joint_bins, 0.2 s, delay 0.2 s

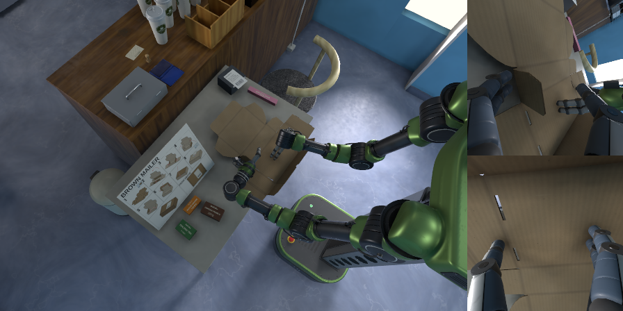R joints -22 9 89 -39 -108 -74, 502 -123 796, 7 1 -100, 2 100 1, 126, tips 0 -76 146, 12 75 146, -12 74 146. L joints 5 17 64 88 -96 49, 598 46 858, 32 -76 -56, -42 -64 64, 103, tips 0 61 146, 12 -59 147, -12 -60 147. Torso joints 634. Base. Camera 389 567 2170, 19 -34 -92, -82 -57 4

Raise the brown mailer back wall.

128 128 128 128 128 128 238 128 128 128 128 128 129 128 128 128 128 130 125 129 127 127 210 128 128 128 128 128 128 128 128 128 128 128 128 128
